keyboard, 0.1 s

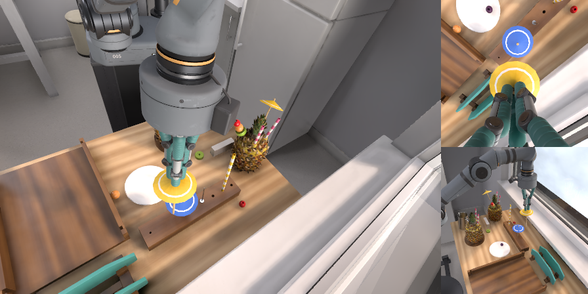R -26 347 213, -4 99 -10, 83 9 55, 5. Base. Camera 638, 12 77 63, 99 -15 0

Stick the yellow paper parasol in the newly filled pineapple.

> d10 r14 w10 k1 q5 j1
